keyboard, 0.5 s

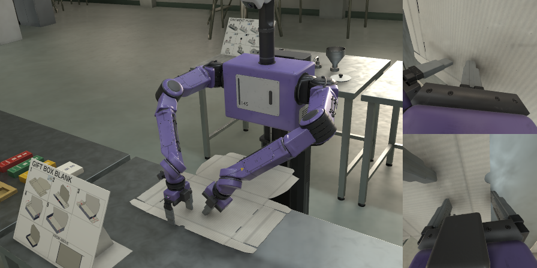R -152 958 1300, 2 100 3, -60 3 -80, 94. L -56 960 1312, -45 83 32, 67 55 -50, 0. Base. Camera 1776, -3 44 90, 100 8 0

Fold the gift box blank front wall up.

R> a1 f6 s3
